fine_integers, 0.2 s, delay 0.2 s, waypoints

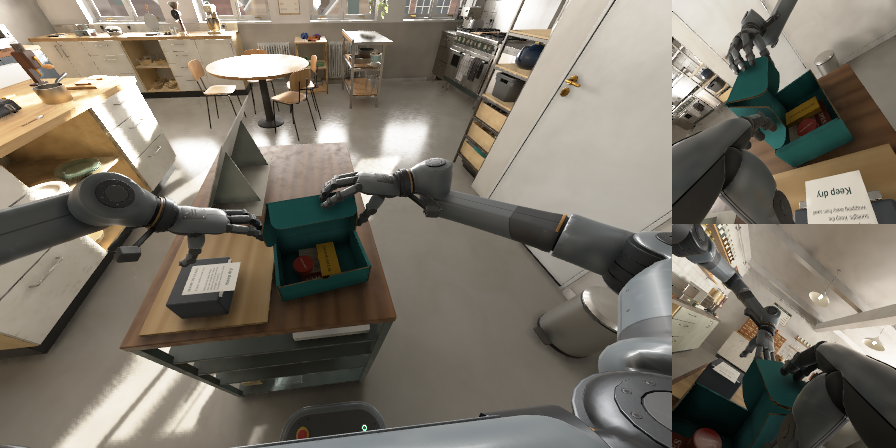R 517 -60 1047, -2 67 -74, 3 74 67, 96, tips 17 -10 122, 28 100 125, 6 105 124, -18 103 121. L 461 217 998, 5 -1 -100, -40 91 -3, 96, tips 17 37 106, 32 -129 107, 6 -131 107, -20 -130 104. Base. Camera 127 -7 1413, 69 -6 -72, -9 -100 0
51657,-5996,104707,-307,-29068,-11185,9577,1677,-1014,12249,2840,9959,12533,560,10467,12449,-1764,10317,12115,46130,21677,99795,-6413,30289,-358,9600,1687,3675,10648,3174,-12910,10668,560,-13079,10713,-2048,-13047,10379,0,0,0

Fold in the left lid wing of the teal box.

51856,-6013,104107,-906,-28554,-10309,8077,1686,-956,12208,2885,10223,12467,560,8721,12549,-1773,10101,12190,46098,19069,99595,-6307,30362,-213,9600,1697,3685,10641,3147,-12948,10675,560,-13082,10705,-2055,-13029,10401,4,-1,-6
